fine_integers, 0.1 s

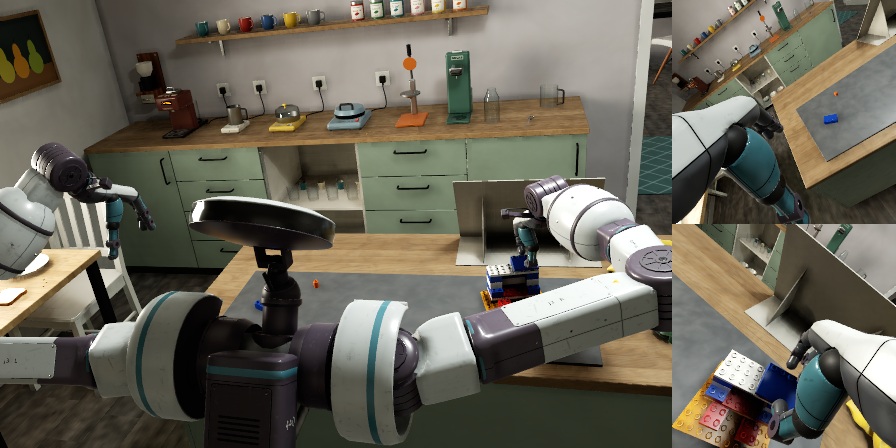R 776 -420 127, -5 1 -100, 97 23 -5, 33, tips 24 21 137, 24 95 139, 9 55 92. L 361 459 395, 0 0 -100, -100 1 0, 119, tips 21 14 152, 30 -130 154, 6 -130 154. Base. Camera -707 -433 962, 85 31 -42, 28 -95 -13
77551,-42004,12704,-19215,-24277,400,3325,2370,2130,13731,2388,9538,13915,858,5451,9240,36132,45898,39475,-22130,22284,-46,11900,2139,1352,15194,2991,-12962,15359,580,-13013,15448,0,0,0

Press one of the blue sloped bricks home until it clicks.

78310,-41778,14303,-19306,-24394,255,3188,2370,2230,13731,2388,9338,13915,859,5454,9254,36129,45883,39481,-22123,22300,-56,11900,2137,1349,15194,2994,-12957,15361,580,-13007,15449,-2,12,0
